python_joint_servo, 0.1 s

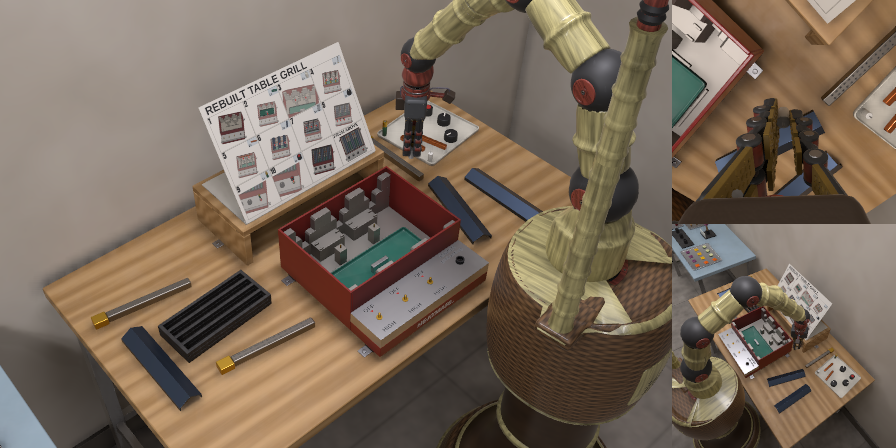R joints 11 15 36 91 -2 37 -49, 574 -112 186, 1 -2 -100, 63 -78 2, 11. Torso joints 293. Base. Camera -371 1206 1503, 48 -53 -70, -74 -67 0
arm.servo_j([0.196, 0.269, 0.624, 1.589, -0.031, 0.639, -0.849])
arm.gripper.move(0.011)
torso.move(0.293)
base.move(0.000, 0.000, 0.000)

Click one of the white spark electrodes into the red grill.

arm.servo_j([0.088, 0.221, 0.633, 1.638, -0.017, 0.641, -0.661])
arm.gripper.move(0.007)
